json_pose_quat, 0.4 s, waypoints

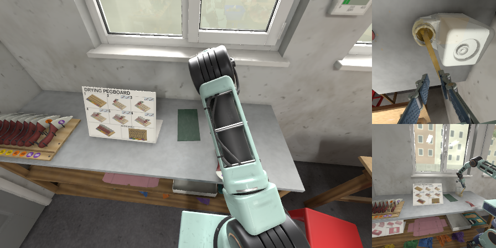R 668 -52 182, 9 -52 -85, 98 18 0, 27. Base. Head 6 49. Camera -2 144 762, 66 7 -75, 10 -99 0
{"arm": {"position": [0.668, -0.052, 0.182], "rotation": [0.211, 0.617, 0.737, -0.176], "gripper": 0.027}, "base": [0.000, 0.000, 0.000], "head": [0.101, 0.852]}

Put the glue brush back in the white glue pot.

{"arm": {"position": [0.672, -0.076, 0.208], "rotation": [0.047, 0.641, 0.765, -0.041], "gripper": 0.047}, "head": [0.098, 0.850]}
